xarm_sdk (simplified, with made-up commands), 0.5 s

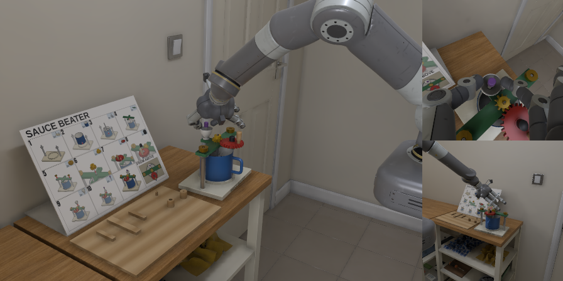R 730 23 202, 56 -44 -70, -55 -83 8, 29, tips 0 -28 176, 30 111 168, 0 24 178, -30 112 167. Camera -42 1059 669, 54 -75 -38, -80 -60 3
arm.set_servo_cartesian([730.1, 22.6, 202.4, 173.5, -45.0, -29.1])
arm.set_gripper_position(161)
arm.move_thumb(0.0, -28.1, 175.6)
arm.move_index(30.3, 111.2, 168.1)
arm.move_middle(0.0, 24.1, 178.2)
arm.move_ring(-30.3, 111.8, 167.1)

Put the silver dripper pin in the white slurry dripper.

arm.set_servo_cartesian([727.5, 24.7, 210.3, 173.4, -45.0, -29.0])
arm.set_gripper_position(163)
arm.move_thumb(0.0, -27.0, 175.6)
arm.move_index(30.3, 124.4, 157.4)
arm.move_middle(0.0, 24.5, 178.2)
arm.move_ring(-30.3, 124.2, 157.0)
